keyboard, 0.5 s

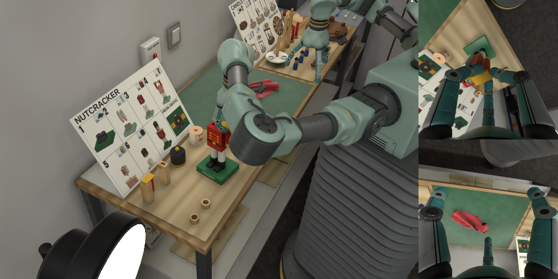R 355 689 1167, 0 100 0, -80 0 -60, 142, tips 0 -82 147, 71 41 147, -71 41 147. L 60 708 858, -2 100 1, 79 3 -61, 17, tips 0 11 145, 17 -8 146, -17 -9 147. Base. Camera 931, 0 66 75, 100 1 0

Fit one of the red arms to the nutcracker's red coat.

L> f9 w1 x15
